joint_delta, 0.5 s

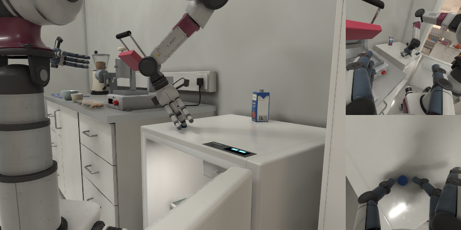R joints 99 60 27 130 39 75 74, 315 -428 874, 13 -48 -87, -96 -26 0, 38, tips 0 -29 145, 23 100 131, 0 27 147, -23 100 131. L joints 113 27 18 90 49 -75 -45, 485 85 1124, -20 -97 -10, -96 18 19, 126, tips 0 76 145, 23 -74 147, 0 -74 147, -23 -74 147. Torso joints 320. Camera -620 -552 1039, 97 17 -15, 17 -99 -1

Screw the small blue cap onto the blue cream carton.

R483493501487492489507498t500502500i500502498m500498500r500502498 L499499500498500499501500
